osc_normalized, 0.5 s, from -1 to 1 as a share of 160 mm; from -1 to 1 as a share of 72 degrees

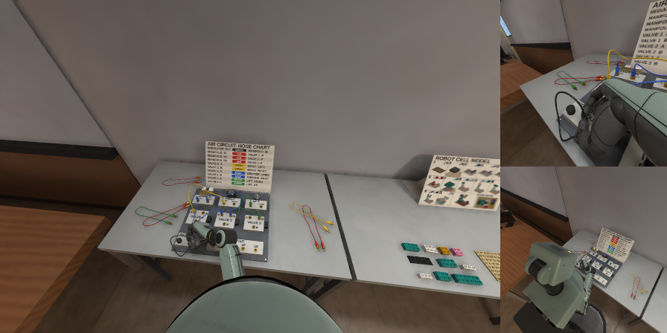R 441 317 48, -29 61 -73, 92 40 -3, 0, tips 23 42 128, 26 68 131, 8 54 76, -14 52 68. Base. Head 3 44. Camera 110 4 889, 72 4 -69, 5 -100 0

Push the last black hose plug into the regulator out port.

[0.005, -0.008, 0.038, 0.000, 0.000, 0.000, 0.80, -0.016, -0.168, 0.075, -0.026, 0.188, 0.073, 0.000, -0.009, 0.080, 0.000, -0.018, 0.074, 0.000, 0.000, 0.000, 0.000, 0.000]
